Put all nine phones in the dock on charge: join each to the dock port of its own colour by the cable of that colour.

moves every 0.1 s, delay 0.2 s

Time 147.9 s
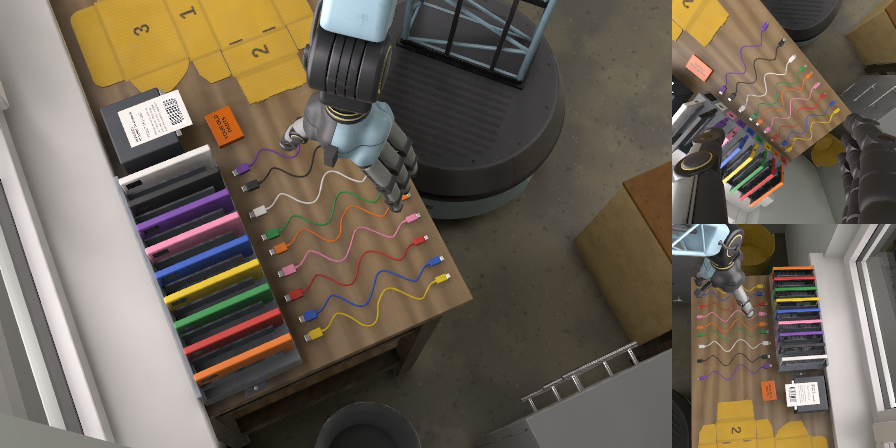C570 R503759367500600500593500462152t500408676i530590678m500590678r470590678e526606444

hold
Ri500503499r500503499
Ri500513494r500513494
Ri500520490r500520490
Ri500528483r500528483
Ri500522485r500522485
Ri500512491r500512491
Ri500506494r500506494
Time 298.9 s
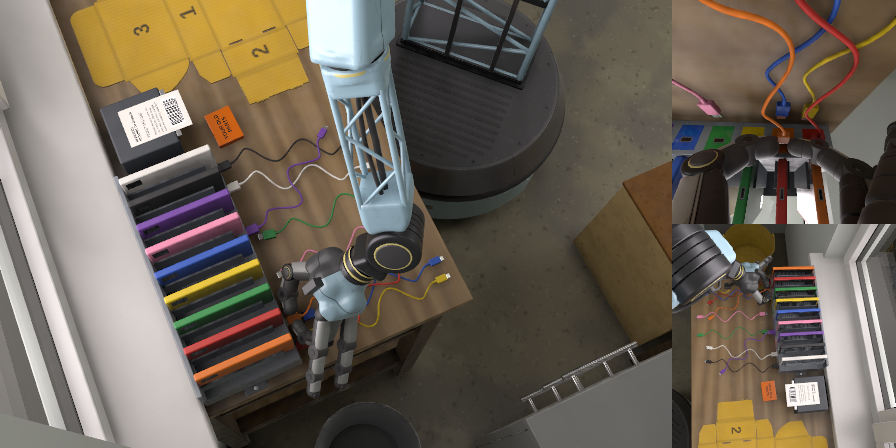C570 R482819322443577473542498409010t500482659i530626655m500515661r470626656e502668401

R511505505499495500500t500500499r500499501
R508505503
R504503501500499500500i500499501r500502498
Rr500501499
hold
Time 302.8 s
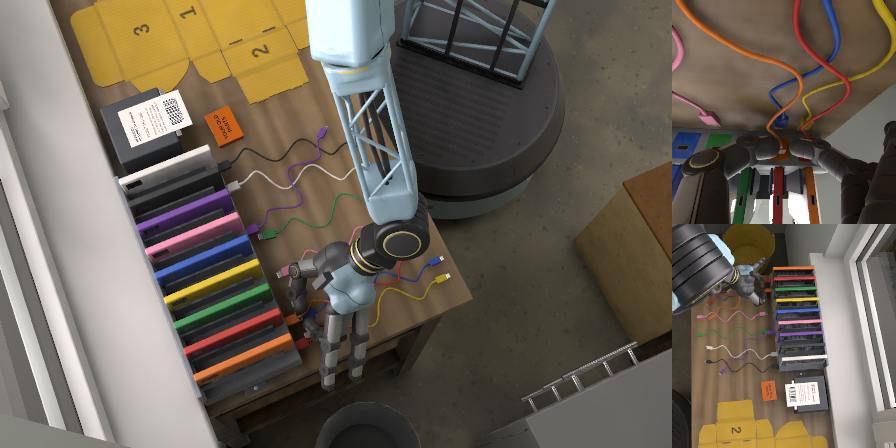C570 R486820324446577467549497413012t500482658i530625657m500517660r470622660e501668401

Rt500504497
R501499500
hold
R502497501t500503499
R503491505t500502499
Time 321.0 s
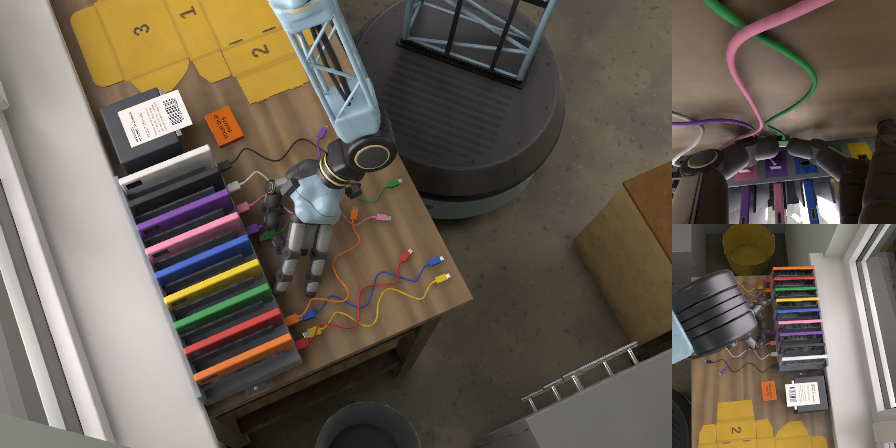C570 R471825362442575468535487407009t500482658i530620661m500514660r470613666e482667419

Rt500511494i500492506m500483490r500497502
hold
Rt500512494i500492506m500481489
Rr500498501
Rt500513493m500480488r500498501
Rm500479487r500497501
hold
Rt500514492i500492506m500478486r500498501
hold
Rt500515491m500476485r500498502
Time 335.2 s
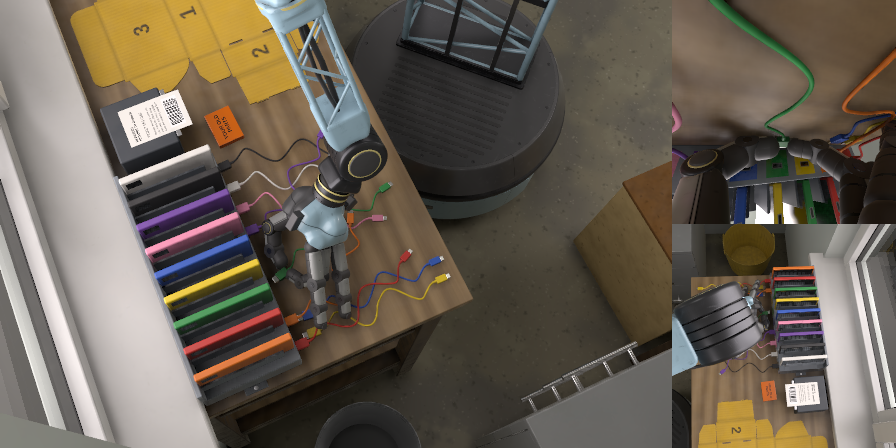C570 R477825345458575449566487426009t500482657i530623659m500514660r470618662e478669422

Ri500492506m500471480r500492505
hold
hold
Ri500506495m500470479r500510493
Rr500516488
Rr500516488
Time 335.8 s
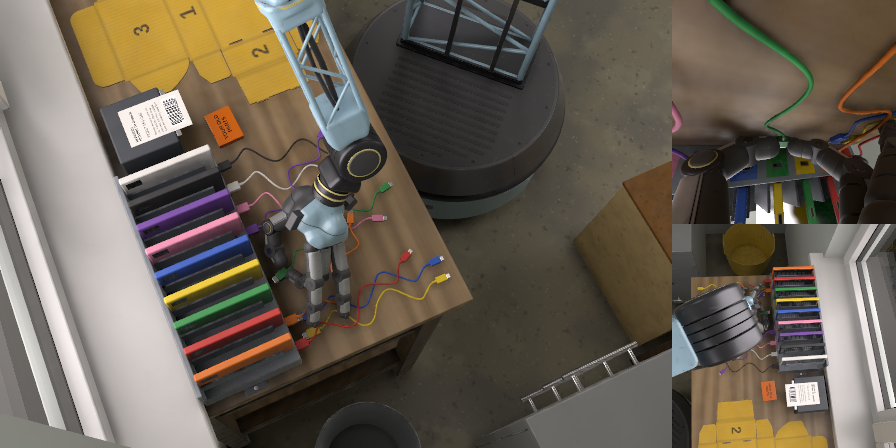C570 R477825345458575449566486426008t500483658i530620661m500514660r470606671e478669422

Rr500512490
hold
hold
hold
hold
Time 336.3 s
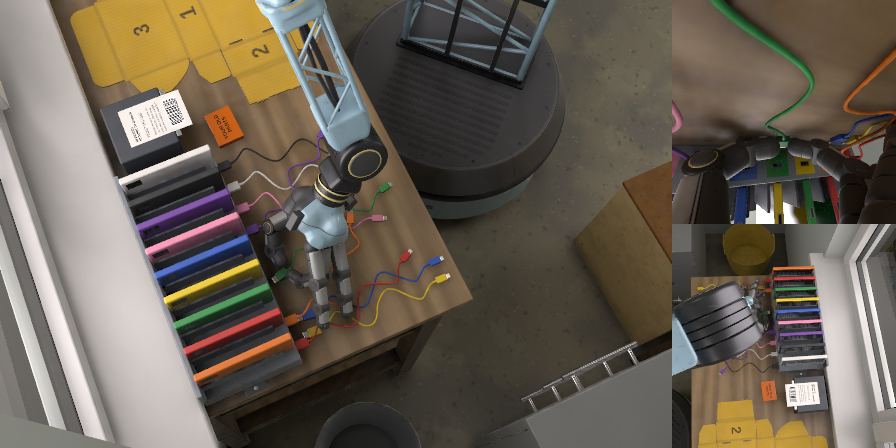C570 R477825345457575449566487426008t500483658i530626656m500515660r470625657e479669421

hold
R501498500500501500500
R502493501501503500500
R503489501503506501500
R503488500504509501500e520486486
R503489499506512502500e525485482
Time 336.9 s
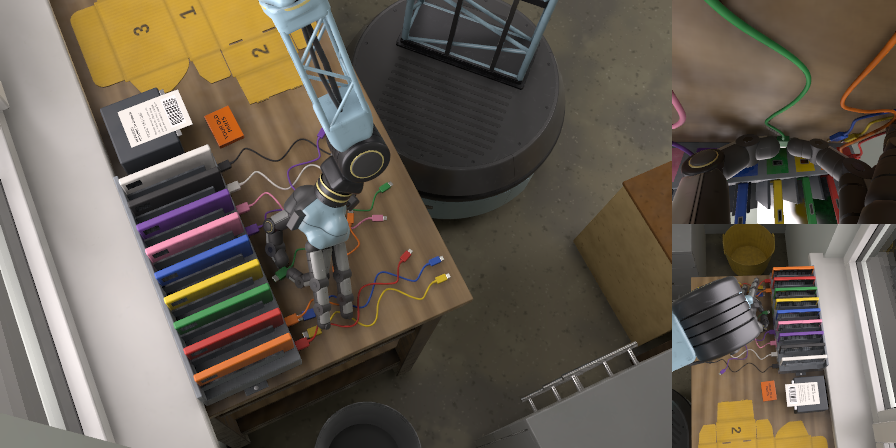C570 R478824345456575451564488424008t500483658i530626656m500514661r470626656e480668421

R503490500507513502500e528486480
R504489499506512502500
R504491500505510502500
R501495499504508501500
R499499498504506501500
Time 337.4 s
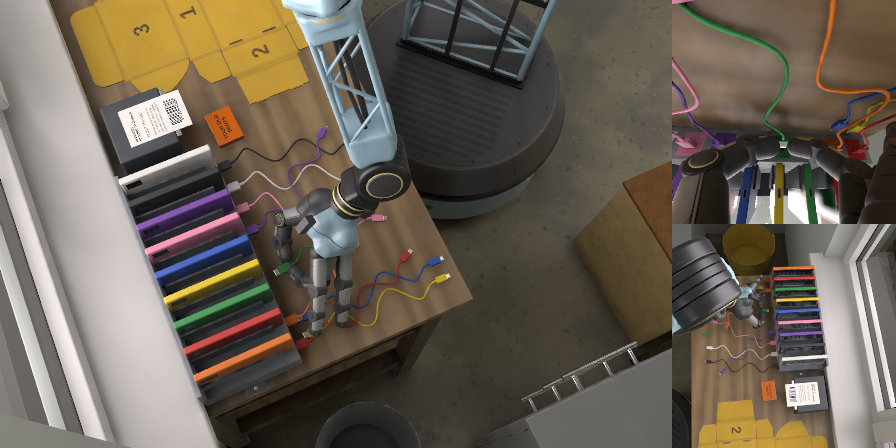C570 R479818346446578468548497412008t500483658i530626656m500514661r470626656e492661413

R498503498
R496504498
R496503499500501500500
R497501499
hold
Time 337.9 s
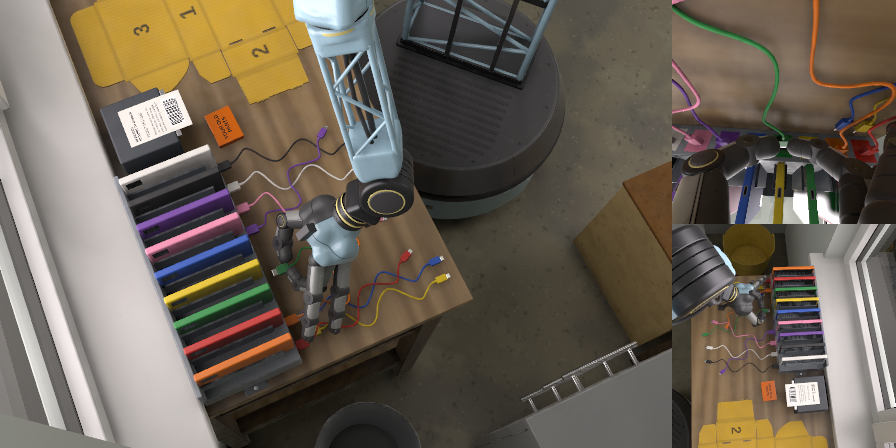C570 R478819345443578475542501409008t500483658i530626656m500514661r470626656e496660409

hold
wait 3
R498499499
R497498499500499501500
R496498498
R497500499
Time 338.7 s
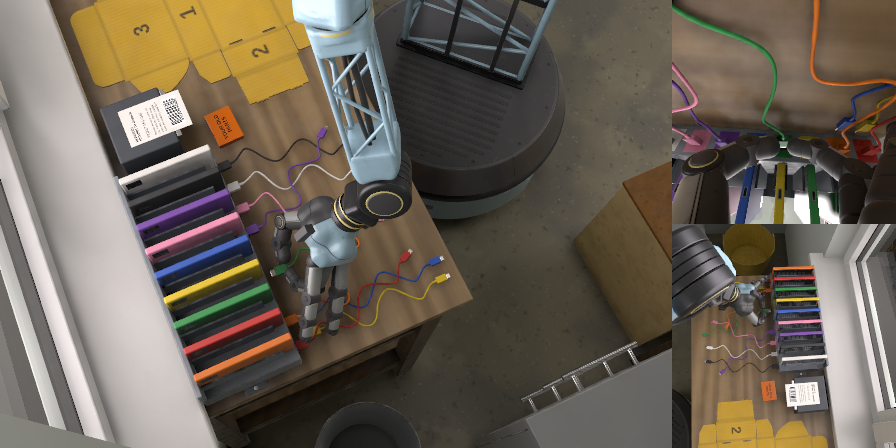C570 R477819344443578475541501409008t500483658i530626656m500514661r470626656e496661408

hold
hold
hold
hold
hold
R500500499498500500500
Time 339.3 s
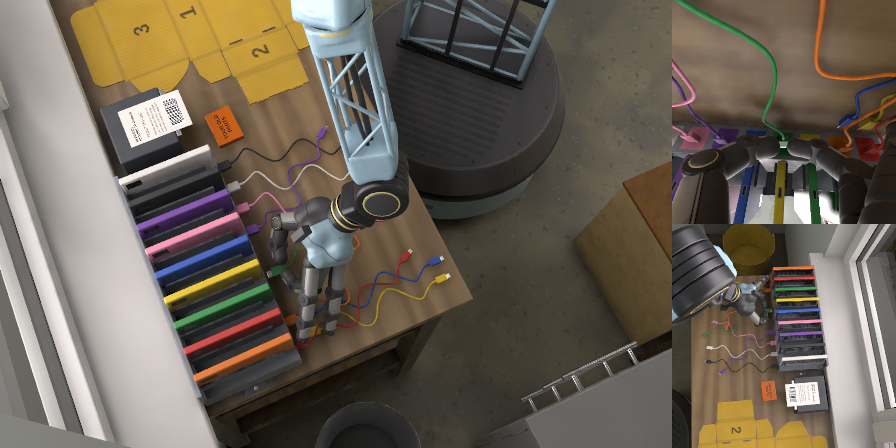C570 R476818344443578475542502409008t500483658i530626656m500514661r470626656e496661408

R499500499496500498500
R498501500495500498500
R497501500
R498502499
R498501498
R497500499
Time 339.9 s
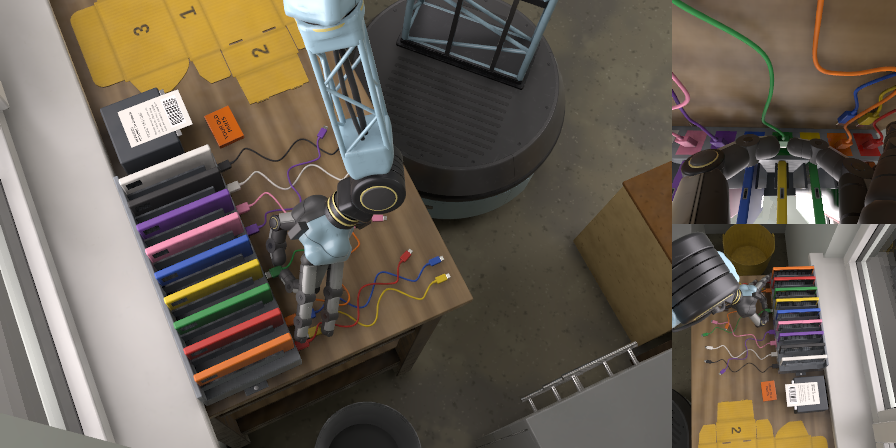C570 R475819344444577471542496409008t500483658i530626656m500514661r470626656e494661410

R496501499
R500500500
R501500500
hold
hold
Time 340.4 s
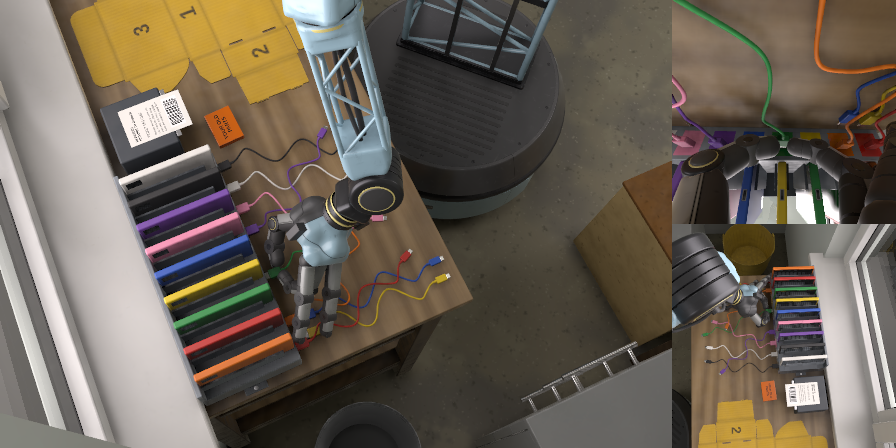C570 R475819343444577471542496409008t500483658i530626656m500514661r470626656e494661410

hold
hold
R498500499
R497500499
R497500499
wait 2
R495500498501500500500
R494500497502500500500
hold
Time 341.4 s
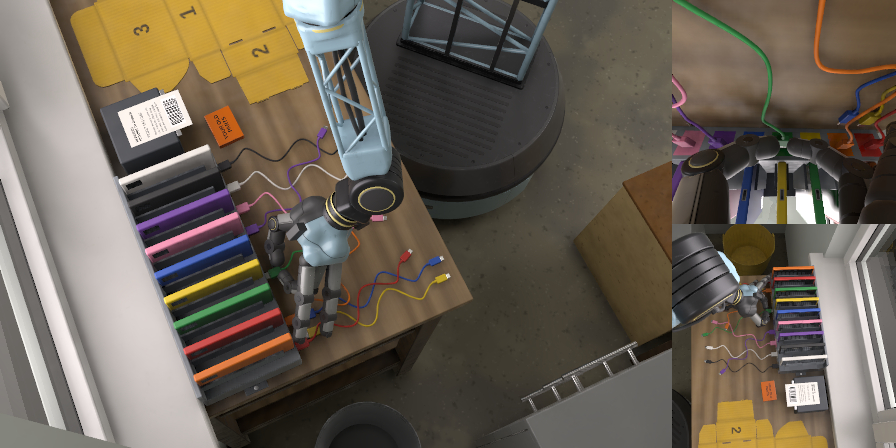C570 R475819343444578471542496409008t500483658i530626656m500514661r470626656e494661410

hold
hold
R494500497
R492499497
R492499497
hold
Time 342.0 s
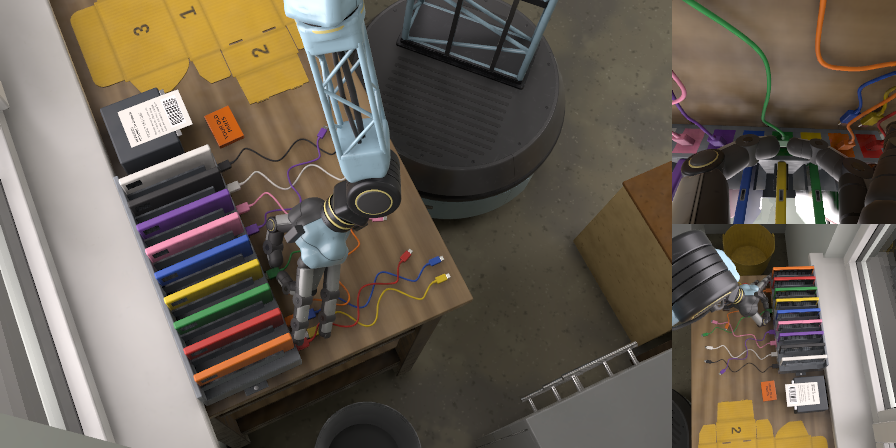C570 R474819343444578472542498409008t500482658i530626656m500514661r470626656e494661410

hold
Rr500499501
Rr500498502
R493500497r500497502
R491500496r500496503
hold
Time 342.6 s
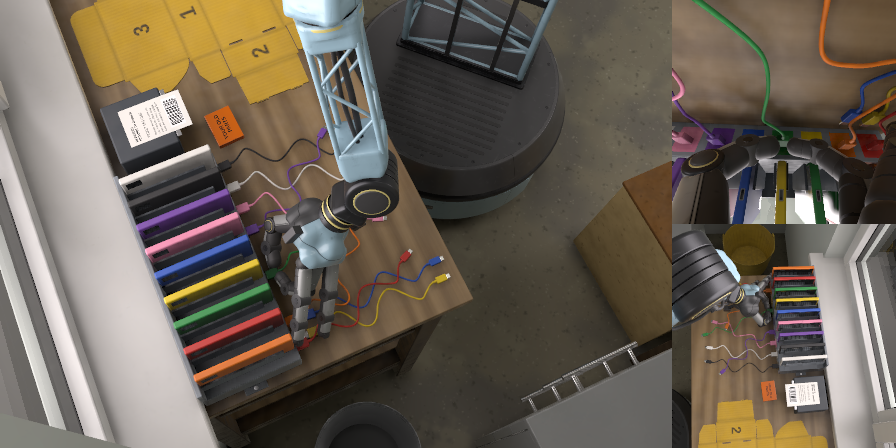C570 R474819343444578472543498410008t500483658i530626656m500514661r470627655e494661410

hold
Rr500498503
Rr500494506
Rr500494506
R492500497
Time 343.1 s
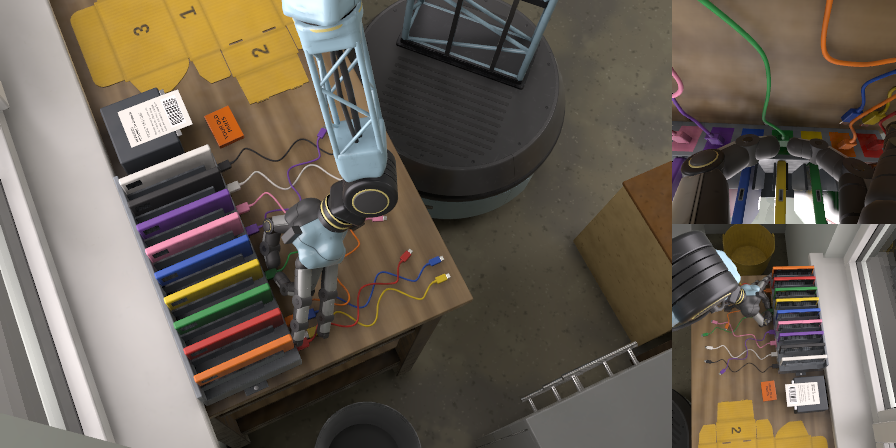C570 R473819343444578471544498410008t500483658i530626656m500514661r470627654e494661410

R491500496
hold
R490500496
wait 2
R495500498500502500500t500510495m500484491r500500499
R500501499500500500500t500499500m500499500r500501500
R500501500m500501500
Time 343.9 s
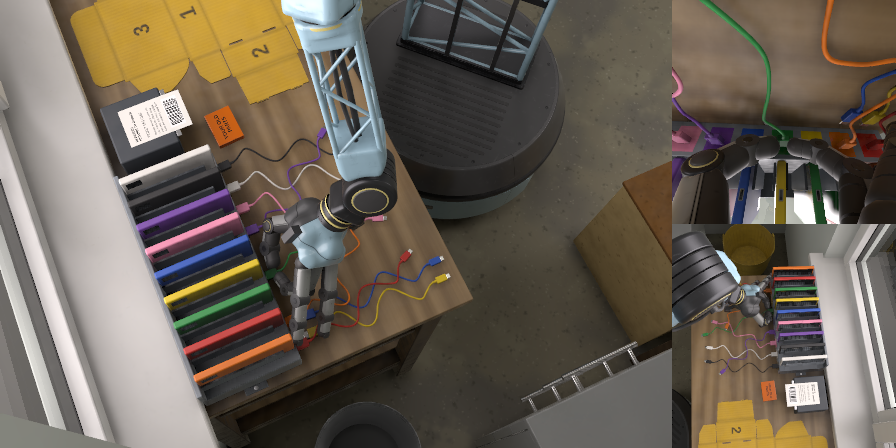C570 R473819343445578471544498410008t500482658i530626656m500514661r470626656e494661410

R500501500t500499500r500498502
Rt500498500m500502500r500499502
Rr500499501
R500500499t500495500m500505500
Rt500497500m500504500r500501500
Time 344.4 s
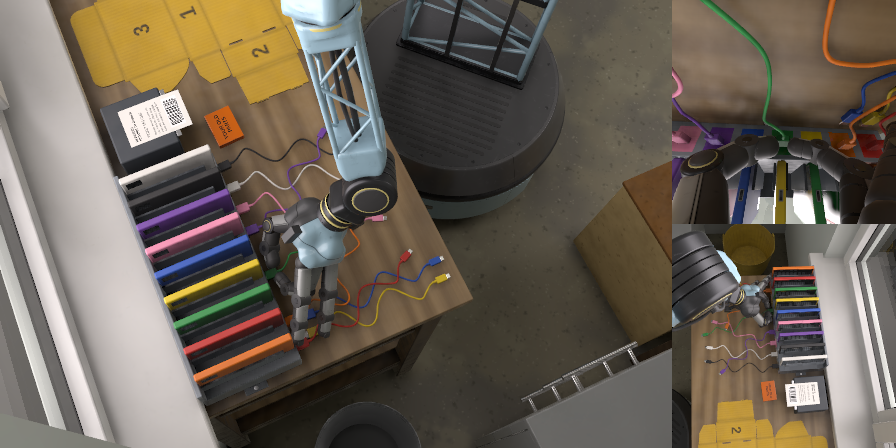C570 R473819343445578471545498411010t500481658i530626656m500515661r470627655e494661410

R500499500r500501499
R502496500m500501500
R505491499r500499501
R513485493499499499500r500499501e505490502
R519483487497498499500t500501500i500499501e507489501
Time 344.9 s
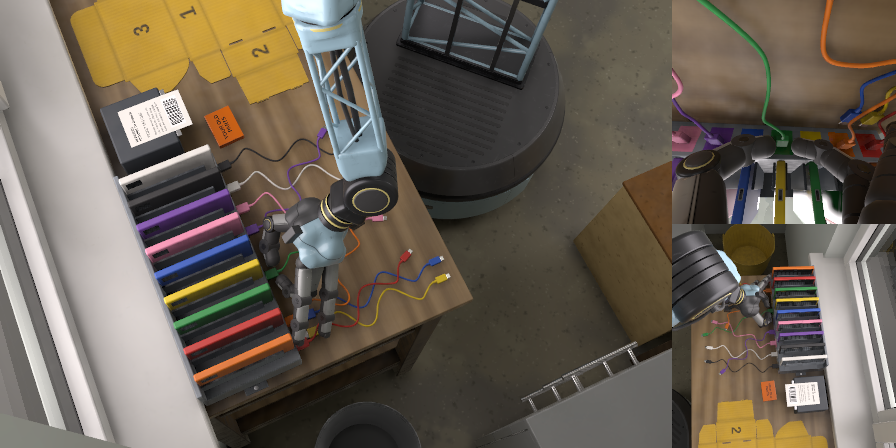C570 R474819343445578471545498410018t500478658i530626656m500519661r470627655e495660410

R522485480496498499500r500499501e507494498
R524489475495497500500e507499495
R522493474495497500500r500499501
R518498477495497500500
R514503481
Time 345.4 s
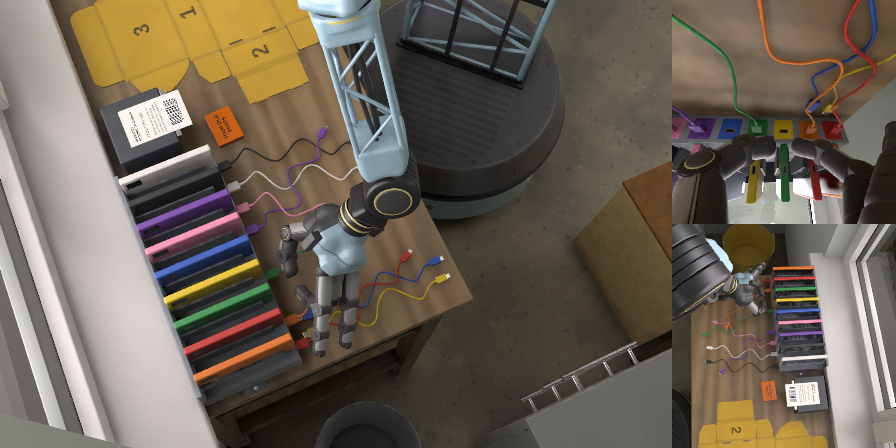C570 R483811335447577465547493412017t500479658i530625657m500519661r470626656e498657410

R509508487498499499500
R504510493
R501508497
hold
R500501500
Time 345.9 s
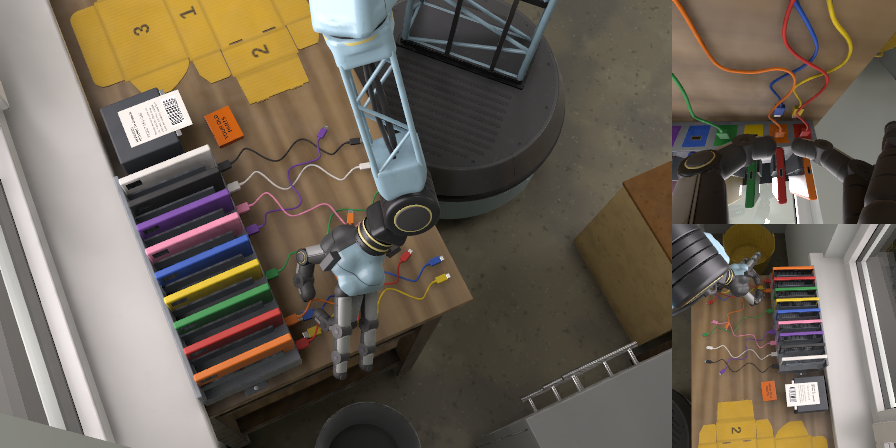C570 R489813326448576460549488414017t500479658i530625657m500519661r470625657e500661406

hold
hold
hold
R499501504500501500500
R497502509500503500500
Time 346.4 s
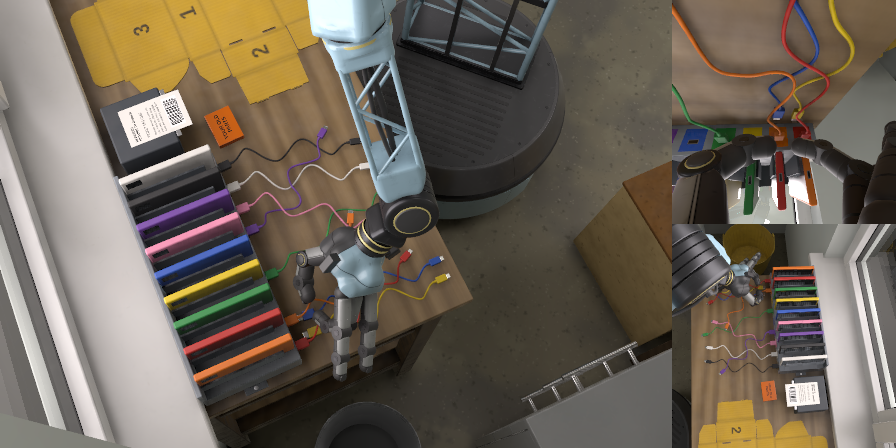C570 R489814326448575460550488414017t500479658i530625657m500519661r470625657e500662405

R496504515500506501500e495504501
R495506519500508501500
R495511520500508500500
R494514518500507500500
R498515505
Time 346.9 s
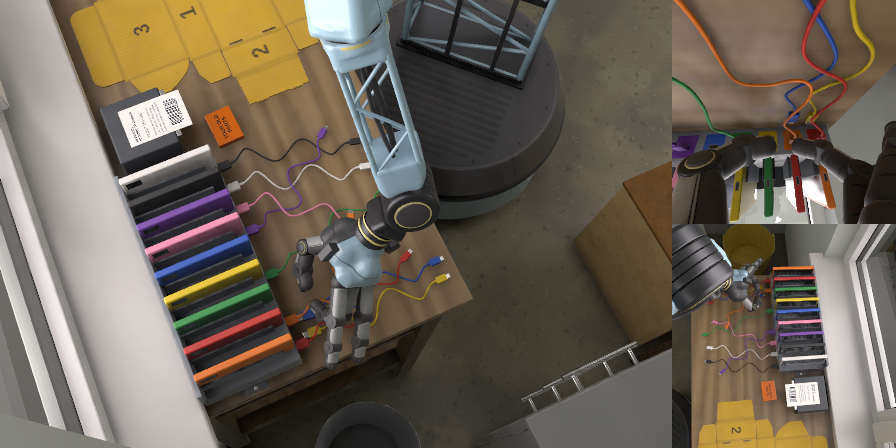C570 R487816332444575464542488410017t500479658i530625657m500519661r470625657e498663406

R503514491500502501500
R507510480
R508505478
R505504483e503509494
R503505489m500500499e500510496
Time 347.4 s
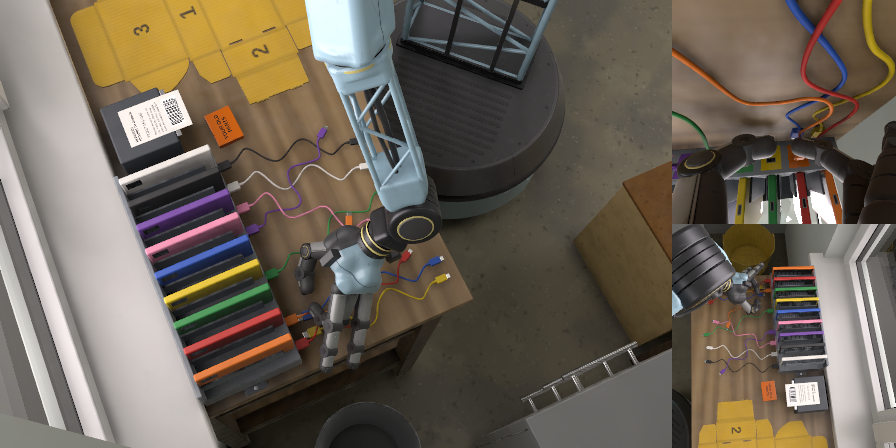C570 R488823330442575467537488408017t500479658i530625657m500519660r470625657e499669402

R500506495m500500499e499507498
R500506498m500500499
Rm500500501
hold
hold
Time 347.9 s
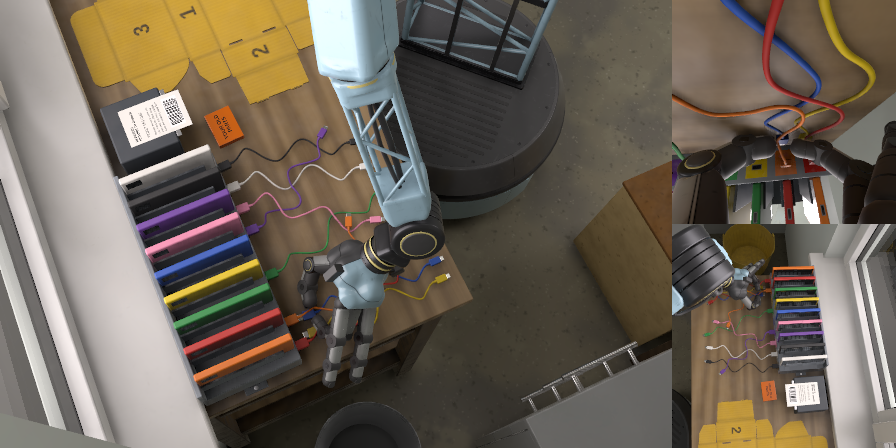C570 R489825326442575467537488408016t500479658i530625657m500518659r470625657e501673399

R500501500t500503500m500498501
R500500500t500505500m500496501
hold
Rt500504500m500495500
Rt500504500m500495500
Rt500500499i500499501m500497498r500499501
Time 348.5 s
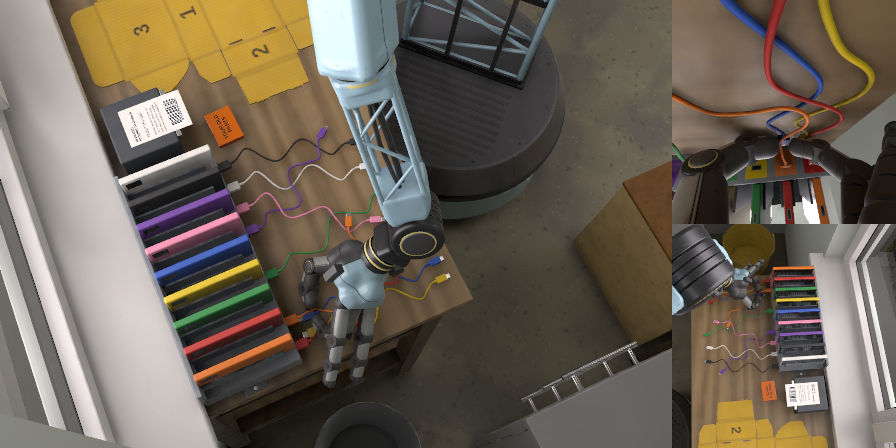C570 R489825326442575467537488408010t500482658i530625657m500515660r470625657e501673399

Rt500503498i500495504m500493496r500496503
Rt500506496i500493506m500489494r500492506
Rt500506497i500493506r500493506
Ri500505495r500505496
Ri500505496r500505496
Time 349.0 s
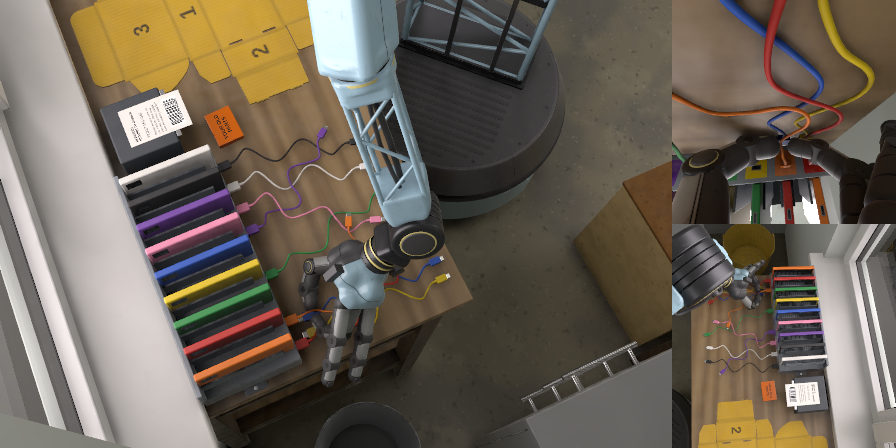C570 R489825326442575467537488408009t500483658i530621660m500515661r470621660e501673399

Rr500503497
Ri500504497r500502498
Rr500503497
hold
hold
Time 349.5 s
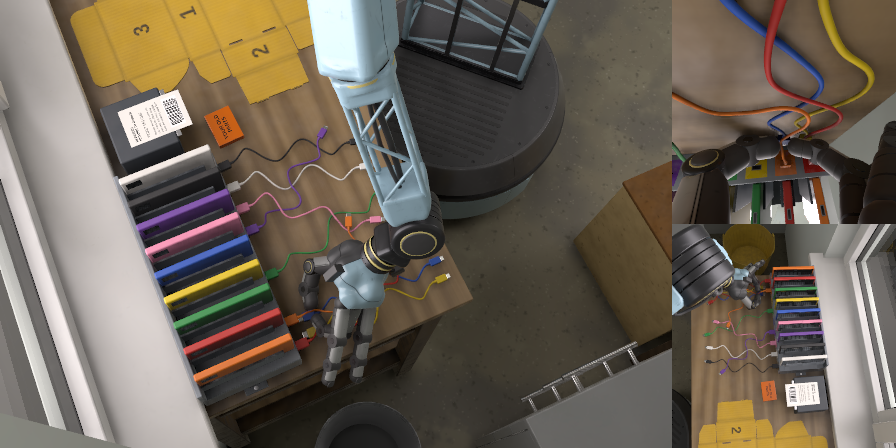C570 R489825326442575467537488408009t500483658i530625657m500515661r470624657e501673399

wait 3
R500499506
R499497511500498500500
R497497517500496500500
R494499519500494500500
R494503518500495500500
